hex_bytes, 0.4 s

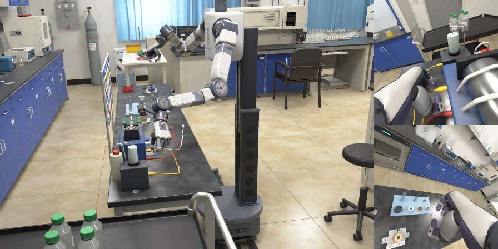R -233 391 2487, 0 100 0, -91 0 41, 12, tips 17 28 107, 18 66 108, 6 44 74, -10 40 66, -21 39 60. L -170 637 1537, -32 94 -14, -38 1 93, 13, tips 17 -27 107, 17 -67 108, 6 -44 74, -10 -40 66, -22 -39 60. Base. Camera 725, -1 32 95, 100 3 0

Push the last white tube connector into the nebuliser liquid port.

800800800800800800DEC8008008008008008008008008008008008008008008007A27E37267F57FB810DEE800800800800800800800800800800800800800800800800800800
